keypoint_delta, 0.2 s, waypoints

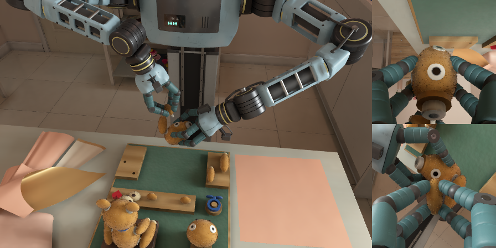R -50 485 623, 38 92 0, -85 35 -39, 7, tips 19 -11 130, 19 12 130, -19 12 131, -19 -11 131. L -18 563 605, -83 55 9, -11 -1 -99, 34, tips 19 24 129, 19 -26 130, -19 -24 130, -19 26 130. Base. Camera 676, 0 66 75, 100 0 0

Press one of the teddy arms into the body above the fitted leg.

R501504499495503497506498503t499513494i500476487m500475486r500527485 L500500500502501514499500486t499479491i502536482m502534484r502464483 B500500500
